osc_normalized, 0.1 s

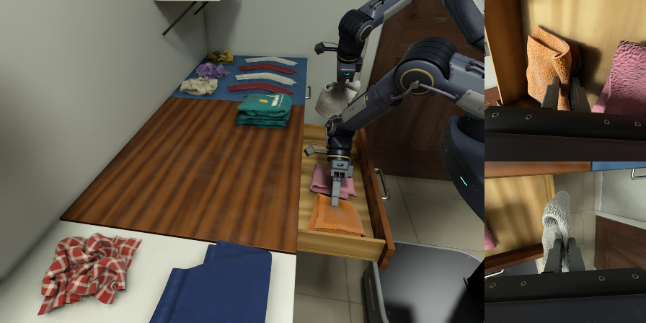R 482 -262 945, 0 -38 -93, 1 -93 38, 9. L 478 66 724, -1 67 -74, 0 -74 -67, 16. Base. Camera 598 720 1349, 18 -77 -61, -98 -21 -3

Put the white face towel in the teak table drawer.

[0.000, 0.000, 0.000, 0.000, 0.000, 0.000, 0.91, 0.001, 0.011, 0.006, 0.000, 0.000, 0.000, 0.42, 0.000, 0.000, 0.000]
